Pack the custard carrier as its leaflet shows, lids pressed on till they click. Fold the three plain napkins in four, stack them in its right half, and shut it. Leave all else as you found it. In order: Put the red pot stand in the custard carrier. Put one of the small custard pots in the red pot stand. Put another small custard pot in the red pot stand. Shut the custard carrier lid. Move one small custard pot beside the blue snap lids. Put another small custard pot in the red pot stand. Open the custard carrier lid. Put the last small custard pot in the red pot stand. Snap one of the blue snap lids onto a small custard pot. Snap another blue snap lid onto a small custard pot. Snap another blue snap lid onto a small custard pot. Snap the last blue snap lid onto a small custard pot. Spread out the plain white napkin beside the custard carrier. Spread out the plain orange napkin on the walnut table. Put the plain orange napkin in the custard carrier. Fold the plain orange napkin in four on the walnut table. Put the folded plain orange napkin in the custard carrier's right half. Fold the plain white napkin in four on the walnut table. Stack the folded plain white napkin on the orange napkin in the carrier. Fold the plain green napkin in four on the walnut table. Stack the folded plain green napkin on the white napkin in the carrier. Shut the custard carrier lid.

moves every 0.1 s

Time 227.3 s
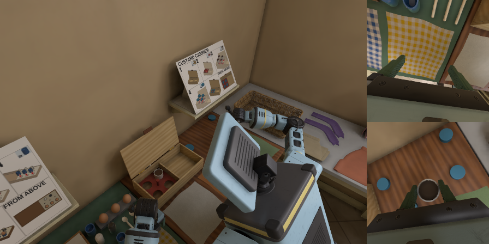C540 R563751537468584544581500559052e657714499 L471749362500600500566500575110e471726292

R478491466500490500500
R479491466500491500500
R479491466500491501500e486493504
R478491466499491501500
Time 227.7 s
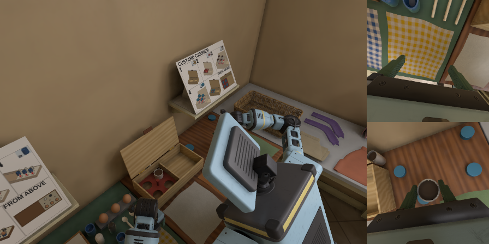C540 R553748521461584539571500570052e652712500 L471749362500600500566500575110e471727292

R477492467499491500500
R476493467500491500500
R475495468500491500500
R473496470500491500500
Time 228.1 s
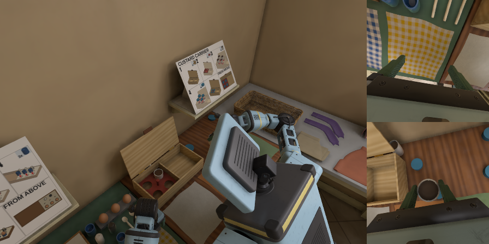C540 R543745507457584533561500579052e642711502 L471749362500600500566500575110e470727293

R472497470500491500500
R472497470500491500500
R471497470500491500500
R471497471500491500500e471495500
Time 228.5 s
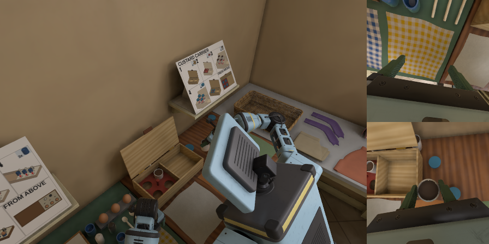C540 R530743493453584527549500587052e629710503 L471749362500600500566500575110e470727293

R471497471500491501500e471494498
R471497471500491501500
R471498472500491500500
R470498473500492500500
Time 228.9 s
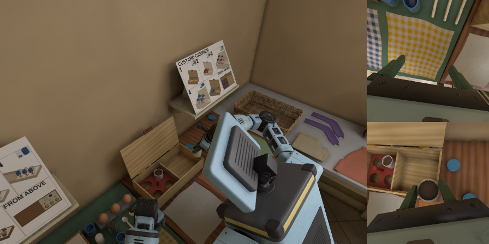C540 R517743480449584520537500593052e615708502 L471749362500600500566500575110e471726292

R469497474500492500500
R469498475500492500500
R469498477500493501500
R468499479500493501500
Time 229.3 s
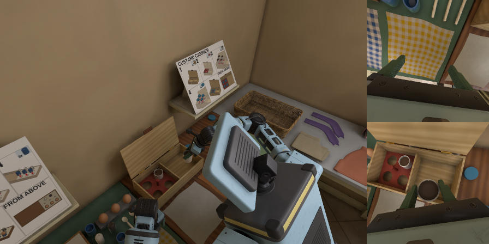C540 R504742469447584514526500597052e601707498 L471749362500600500566500575110e471726292

R467499480500493500500
R467499481500494500500
R467498481500494501500
R467499481500493501500
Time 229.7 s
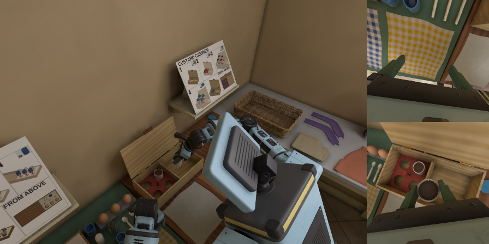C540 R491742462447584509517500599052e587708491 L471749362500600500566500575110e471726292

R467499481500493500500
R467499481500494500500
R467499481500494501500
R467499482500494501500
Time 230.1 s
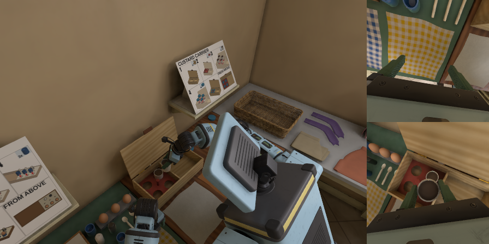C540 R476741453446584503507501600052e574708482 L471749362500600500566500575110e471726292

R468500483500494500500
R469501483501495500500
R470503485501496501500
R472506487500496501500
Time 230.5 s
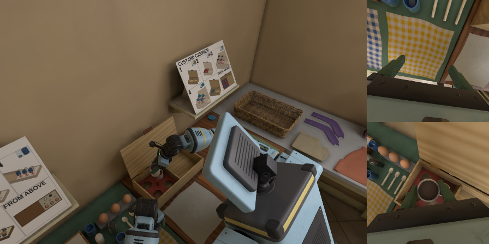C540 R460742444446584499498500600052e563708469 L471749362500600500566500575110e471726292

R477510490500497500500
R481513493500498500500
R486517496500499501500
R490520497
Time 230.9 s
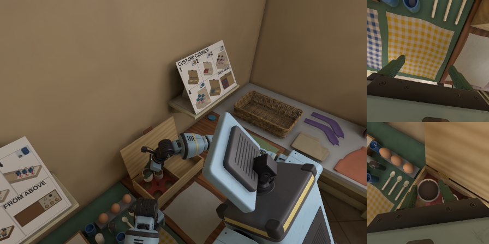C540 R452747441446584496494501600052e556712460 L471749362500600500566500575110e471726292

R494519499
R497518500
R499516500
R499512499
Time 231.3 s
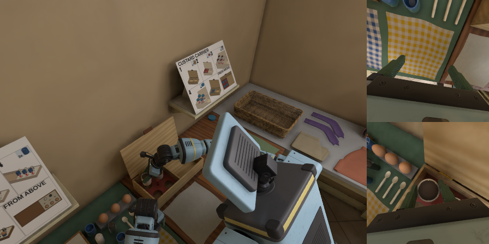C540 R449757440445584496494500600052e555716458 L471749362500600500566500575110e471726292

R500508499
R500505500
R500502501
hold
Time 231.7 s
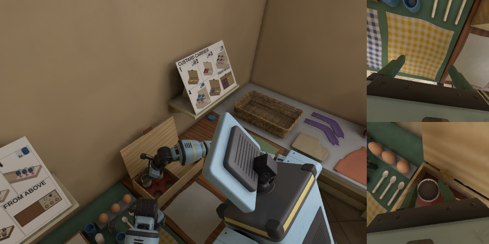C540 R449760440445584496494501600052e555717458 L471749362500600500566500575110e471726292

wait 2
R500501500
R499503500
R499504500
R500505500
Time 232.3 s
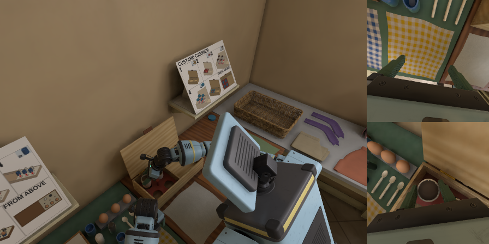C540 R449761440445584496494501600052e555718457 L471749362500600500566500575110e471726292

R500505500
R500505500
R500505500
R500505500
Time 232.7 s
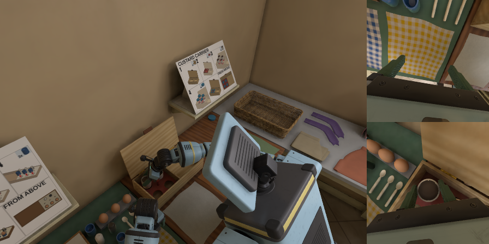C540 R449763440445584496494500600052e555719457 L471749362500600500566500575110e471726292

R500505500
R501505500
R501505500
R500505500
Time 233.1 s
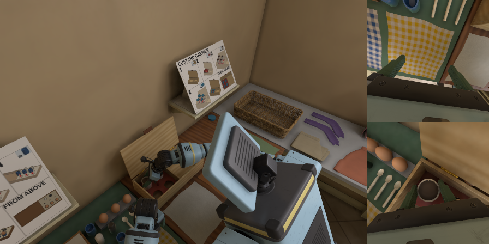C540 R449766440445584496494500600052e555720457 L471749362500600500566500575110e471726292

R500505500
R500505500
R500505500
R500505500
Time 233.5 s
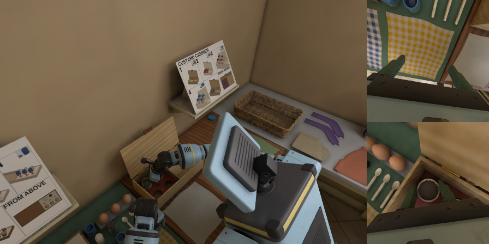C540 R449768440445584496494501600052e555722457 L471749362500600500566500575110e471726292

R500504500
R500500500
hold
hold
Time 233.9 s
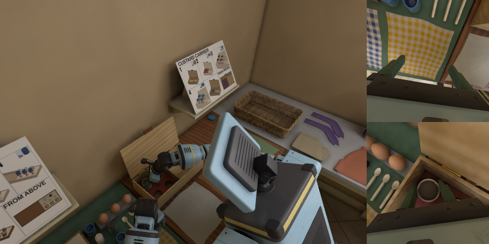C540 R449769440445584497494500600052e555722457 L471749362500600500566500575110e471726292

hold
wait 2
R500500500500500500514
R500500500500499500510
hold
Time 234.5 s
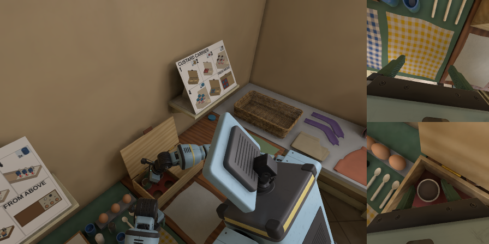C540 R449769440445584496493500600062e555722457 L471749362500600500566500575110e471726292

hold
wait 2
R501497500
R501494500
R501490500500501500500
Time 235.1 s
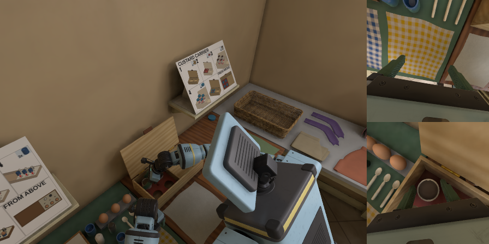C540 R449768440445584496493500600062e555721457 L471749362500600500566500575110e471726292

R501486500
R503480500500501500500
R507477501500502500509
R512475502500504501500
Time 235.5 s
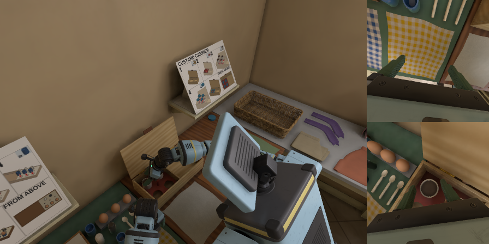C540 R451759440445584497496500600069e556717460 L471749362500600500566500575110e471726292

R517473504500506502511
R521472506500508503500
R522472508500510503504
R519472511501511504500
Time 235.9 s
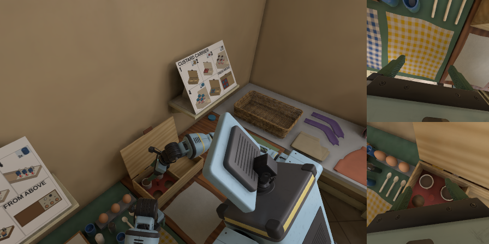C540 R459747443442581505508500600084e563710470 L471749362500600500566500575110e471726292

R515472514501512504500
R511472518501513504500
R508472520502513505500
R506472521503513505500
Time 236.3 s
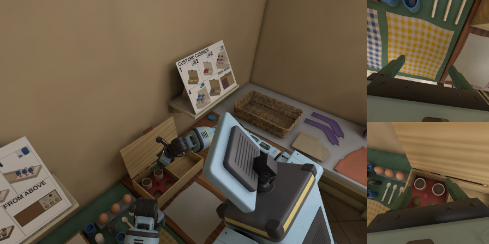C540 R465734451438576518527499596084e568703475 L471749362500600500566500575110e471726292

R506473521502513505500
R506473521502513506500
R505473521502514506500
R503474521502513505500
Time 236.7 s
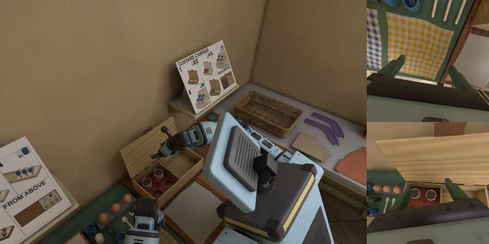C540 R467722460437570533546499589084e571696476 L471749362500600500566500575110e471726292

R499476521502511504500
R494479522502509503500
R490480523502508503500
R487482523502507503500
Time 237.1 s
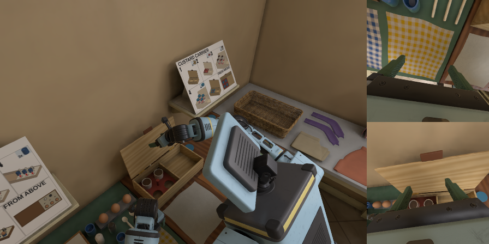C540 R465712470439566545559500581084e569692473 L471749362500600500566500575110e471726292

R486484522502505503500
R487485520502505502500
R489487516502504502500
R492491511502503501500
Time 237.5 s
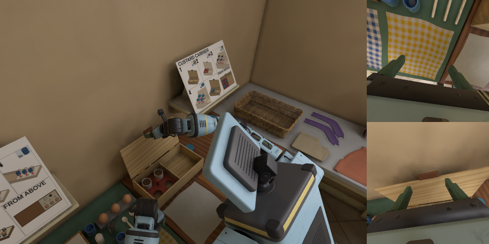C540 R459706478441563551565500576084e565690467 L471749362500600500566500575110e471726292

R495495508501502501500
hold
hold
hold
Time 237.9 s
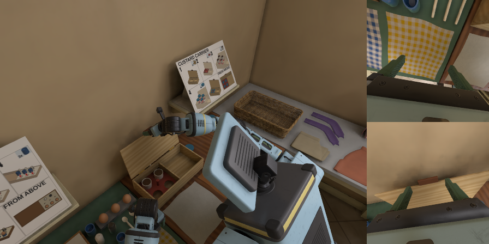C540 R458704480441562552566500575084e564690465 L471749362500600500566500575110e471726292

R499501502
R497502503500500500497
R495505504
R494507506
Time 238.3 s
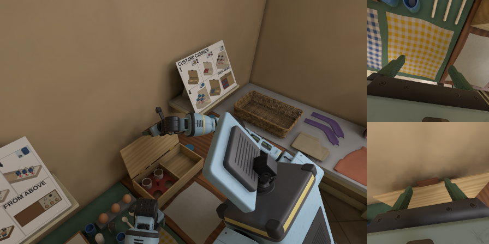C540 R457705482441562552566500575081e564690465 L471749362500600500566500575110e471726292

R492508508
R491508508
R492508508
R493507507501499500497
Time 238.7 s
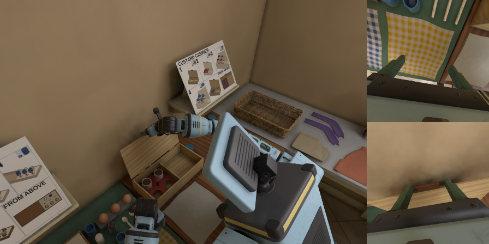C540 R453709485441562552566500575081e561693462 L471749362500600500566500575110e471726292

R495505505
R497503503
R498501501
hold
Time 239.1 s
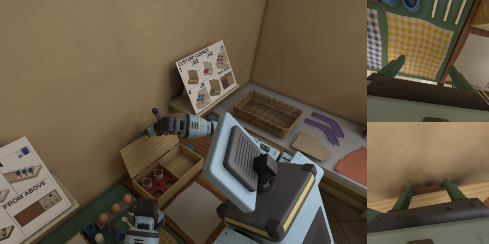C540 R452711487441562552566499575078e560694460 L471749362500600500566500575110e471726292

hold
hold
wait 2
R500500500500500500497
hold
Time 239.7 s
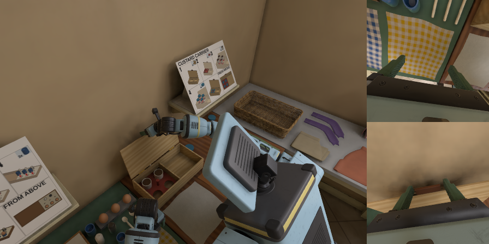C540 R452711487441561552566500575075e560694460 L471749362500600500566500575110e471726292

R500500500500500500497
hold
R500500500500500500497
hold
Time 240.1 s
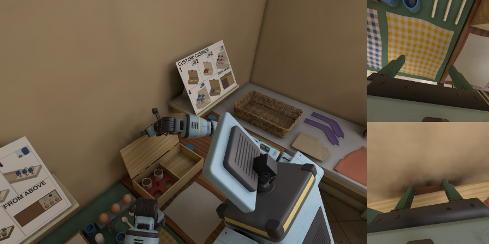C540 R452711487441561552566500575069e560694460 L471749362500600500566500575110e471726292

R500500500500500500497
hold
R500500500500500500497
hold
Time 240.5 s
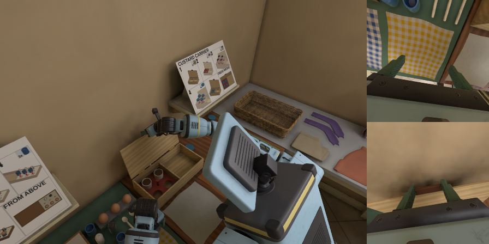C540 R452711487441561552566500575063e560694460 L471749362500600500566500575110e471726292

R500500500500500500497
hold
R501500501500501500497
hold
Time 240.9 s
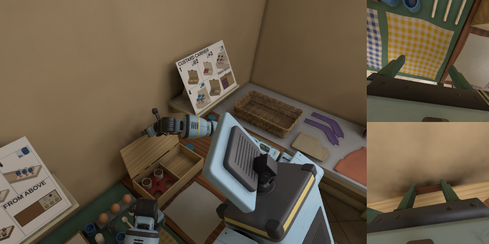C540 R451711486441562552566500575060e560694460 L471749362500600500566500575110e471726292

R500500501500500500500
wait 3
R502499500
R504498498
R506498496
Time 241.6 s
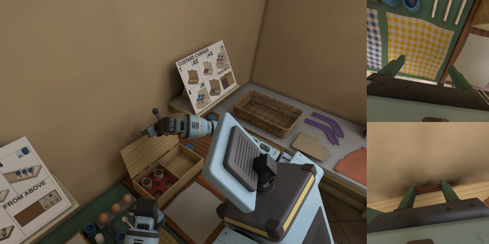C540 R452710486441561552566500575060e560694461 L471749362500600500566500575110e471726292

R508497494
R509497493501500500500
R511497492
R513497490
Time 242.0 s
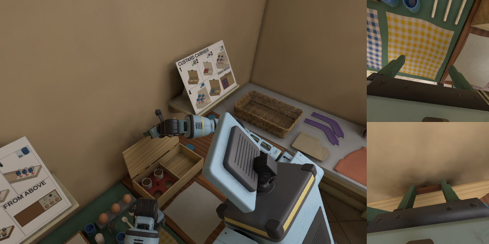C540 R456709483441561553566500575060e563692465 L471749362500600500566500575110e471726292

R514498488501500500500
R515498488501500501500
R515499488
R514500488
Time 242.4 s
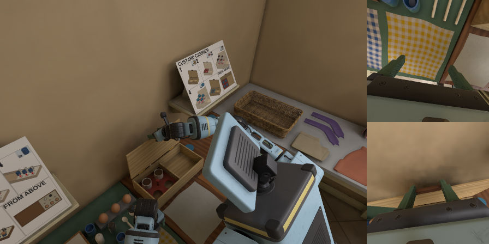C540 R463709477440559553567500575060e568691471 L471749362500600500566500575110e471726292

R514501488501500500500
R515501488
R515502487501499500500
R514503488
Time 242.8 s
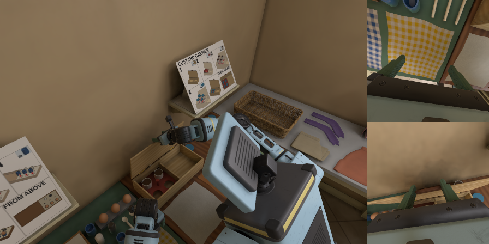C540 R468709472439558554566500575060e572690474 L471749362500600500566500575110e471726292

R514503488
R514504488501500500500
R514504488
R512505489
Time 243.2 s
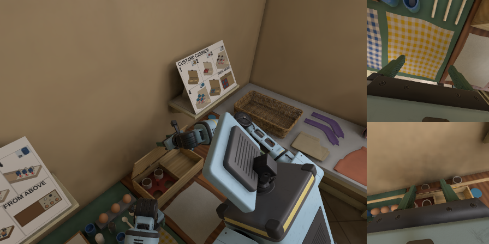C540 R475711466438557554566500575060e574689477 L471749362500600500566500575110e471726292

R510504491501500500500e502505504
R509504493e502505504
R507503494e502501502
R506503495e502499501
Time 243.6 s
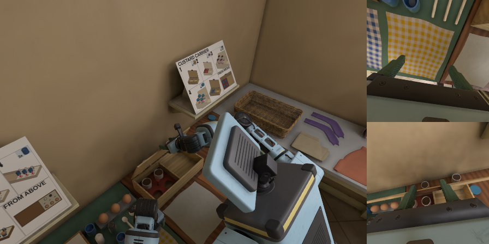C540 R478713463438556555566500575060e575691478 L471749362500600500566500575110e471726292

R504502496
hold
hold
hold
R502500498
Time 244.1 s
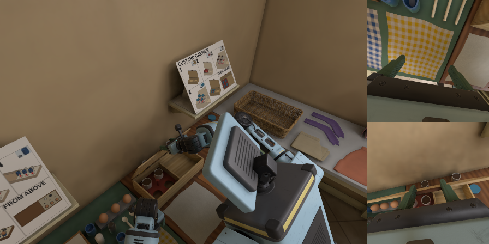C540 R479714462438556555566500575060e575691478 L471749362500600500566500575110e471726292

R503501496501499500500
R505502495
R506503494
R507504493
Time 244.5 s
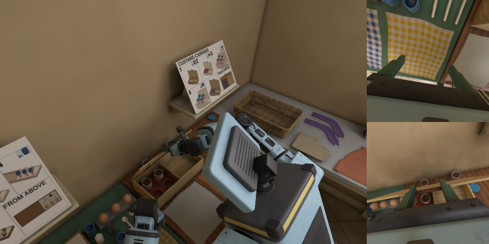C540 R481715461438556555566500575060e576691479 L471749362500600500566500575110e471726292

R508505492501500500500
R510507490
R511509489
R511509490501499501500
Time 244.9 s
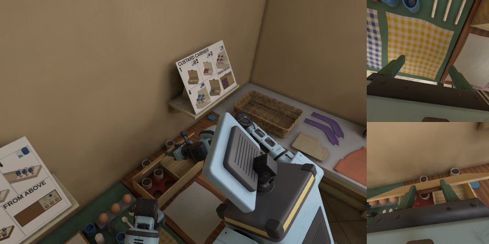C540 R485719457437555555566500575060e576692480 L471749362500600500566500575110e471726292

R510510490
R510510490
R510511490500500500500
R509511491
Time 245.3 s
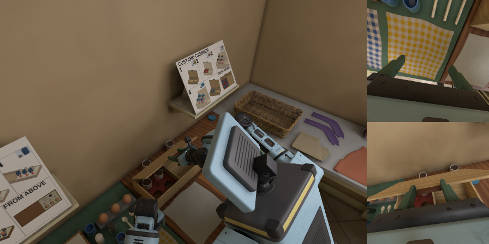C540 R489723453437554556566500575060e576693480 L471749362500600500566500575110e471726292

R509511491
R509512491501500500500
R509513491
R509513492501499501500
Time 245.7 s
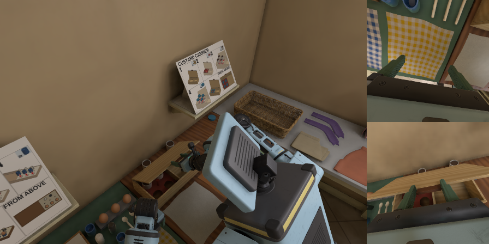C540 R493728450436553556566500575060e576695480 L471749362500600500566500575110e471726292

R508513492
R508514493
R508514493500500500500
R507514493
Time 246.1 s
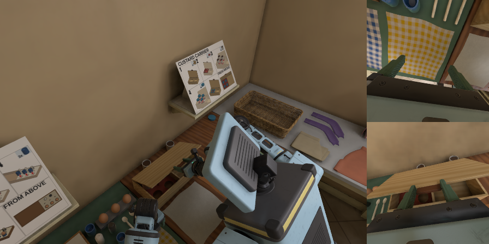C540 R497735447436551557566500575060e574698480 L471749362500600500566500575110e471726292

R507514494501500501500e498501499
R507515494e497495496
R506515494e498496498
R506515495500499500500e497501497
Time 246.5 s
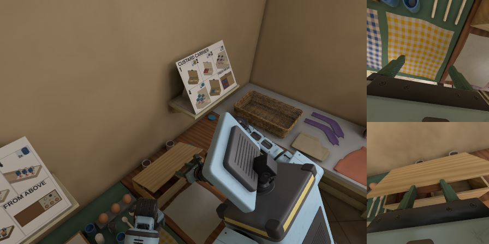C540 R499742444435550557566500575060e573698479 L471749362500600500566500575110e471726292

R505516495e497499497
R505516496501500501500e496494495
R504516496e495499495
R504514497
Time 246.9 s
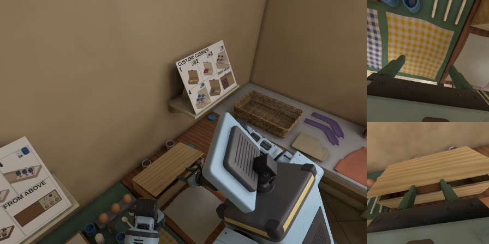C540 R501750443435548558566500575060e571698477 L471749362500600500566500575110e471726292

R503513497
R503511498e497501497
R502509498500499500500e498496497
R502506499e498496496
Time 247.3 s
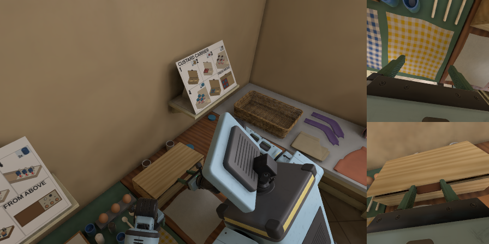C540 R502754442434548558566500575060e569699475 L471749362500600500566500575110e471726292

R501504499e498496496
Re499495497
R501500500
hold
hold
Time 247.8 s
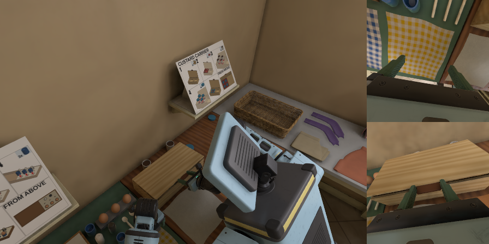C540 R502755442434548558566500575060e569697474 L471749362500600500566500575110e471726292

R501500499
R501502499500500501500
R501504499
R501504499
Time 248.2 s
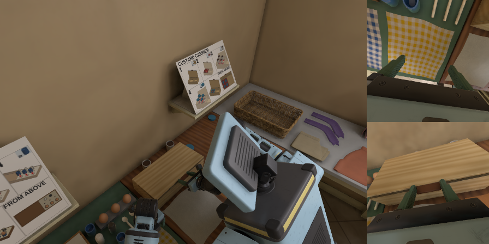C540 R502756442434548558566500575060e569698474 L471749362500600500566500575110e471726292

R501504499
R501505499
R501504499
R501504499
